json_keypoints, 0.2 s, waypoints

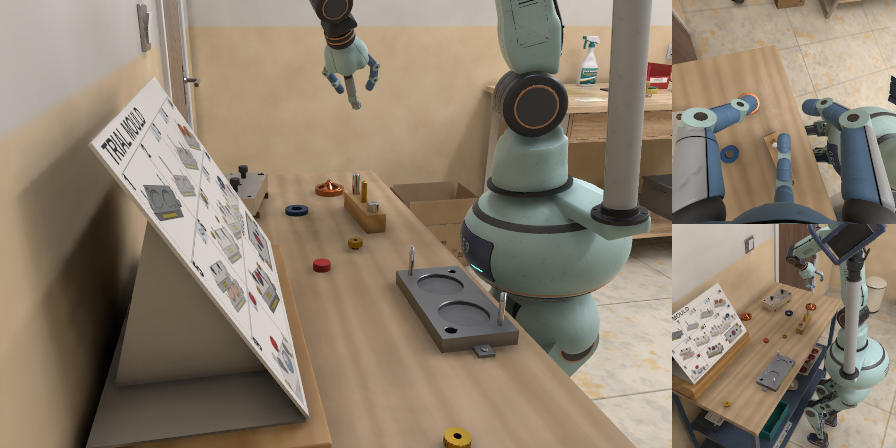R 259 -230 256, -34 -53 -77, -73 67 -14, 55, tips 0 -42 147, 28 16 147, -28 16 147. Base. Camera 554 994 428, -19 -91 -36, -98 20 0
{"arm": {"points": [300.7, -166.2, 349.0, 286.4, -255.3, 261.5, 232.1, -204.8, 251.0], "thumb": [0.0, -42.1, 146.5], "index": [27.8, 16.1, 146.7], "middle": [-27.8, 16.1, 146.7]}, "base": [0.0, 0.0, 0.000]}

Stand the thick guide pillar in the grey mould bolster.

{"arm": {"points": [286.9, -173.4, 337.1, 269.4, -252.6, 243.3, 229.4, -205.2, 231.9], "thumb": [0.0, -30.1, 146.5], "index": [23.8, 13.1, 146.7], "middle": [-23.8, 13.1, 146.7]}, "base": [-0.1, 0.0, 0.000]}
